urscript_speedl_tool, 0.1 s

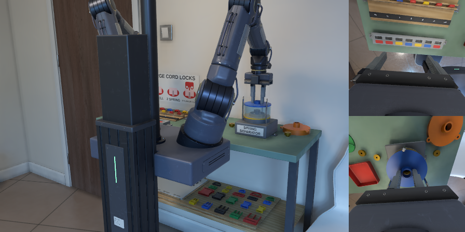R 358 294 1430, 0 100 0, 81 0 -58, 31. L -210 245 1687, 0 100 0, 81 0 -58, 110. Base. Camera 442, 0 24 97, 100 2 0

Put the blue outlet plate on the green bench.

speedl(in_tool([-0.002, -0.002, -0.132, 0.00, 0.00, 0.00]), a=5) # right
rq_move(208) # right
speedl(in_tool([0.000, 0.000, 0.000, 0.00, 0.00, 0.00]), a=5) # left
rq_move(0) # left
set_base([0.000, 0.000, 0.00])
